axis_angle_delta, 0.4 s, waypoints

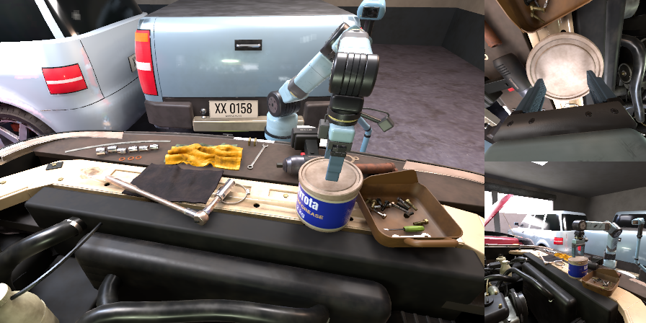R 570 645 165, 0 0 -100, 72 69 0, 80. Camera 1042 972 562, -44 -68 -59, -84 55 -1

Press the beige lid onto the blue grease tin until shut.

position: 0.4 -0.2 -0.4; rotation: 0.00 0.01 1.00 4.0
